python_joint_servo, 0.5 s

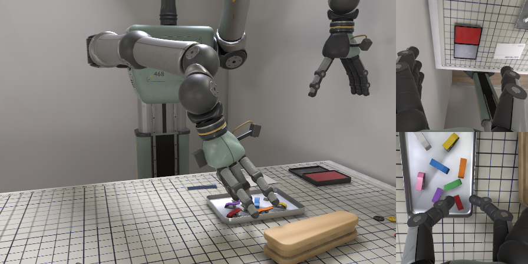R joints 93 -8 -129 21 -54 53 132, 737 -6 50, 3 37 -93, 99 9 7, 23, tips 0 -21 145, 23 102 129, 0 19 146, -23 102 129. L joints 135 -15 129 86 68 45 -64, 578 343 249, 0 0 -100, 0 -100 0, 126, tips 0 76 145, 23 -74 147, 0 -74 147, -23 -74 147. Torso joints 746. Camera 1391 -295 331, -94 29 -20, 29 96 -1
right.servo_j([1.619, -0.137, -2.252, 0.363, -0.950, 0.932, 2.312])
right.gripper.move(0.023)
right.move_thumb(0.000, -0.021, 0.145)
right.move_index(0.023, 0.102, 0.129)
right.move_middle(0.000, 0.019, 0.146)
right.move_ring(-0.023, 0.102, 0.129)
left.servo_j([2.362, -0.257, 2.257, 1.503, 1.195, 0.782, -1.126])
left.gripper.move(0.126)
left.move_thumb(0.000, 0.076, 0.145)
left.move_index(0.023, -0.074, 0.147)
left.move_middle(0.000, -0.074, 0.147)
left.move_ring(-0.023, -0.074, 0.147)
torso.move(0.746)

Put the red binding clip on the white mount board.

right.servo_j([1.609, -0.101, -2.145, 0.403, -1.019, 0.831, 2.239])
right.move_middle(0.000, 0.020, 0.147)
